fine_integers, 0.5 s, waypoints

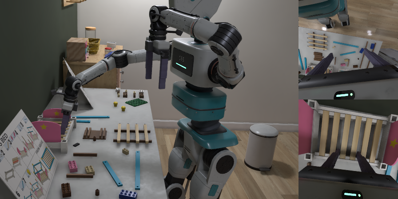R 650 -268 49, 20 -6 -98, -30 -95 0, 70. L 341 152 417, 0 0 -100, 0 100 0, 128. Base. Camera 840 1293 772, -37 -87 -33, -93 37 6
64988,-26763,4896,30579,-4773,3240,7017,34075,15174,41744,-1,-31407,-1,12800,0,0,0

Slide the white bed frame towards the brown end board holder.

59959,-25138,4771,30521,-4774,3161,7018,34052,15180,41752,2,-31406,-4,12800,-5,6,1
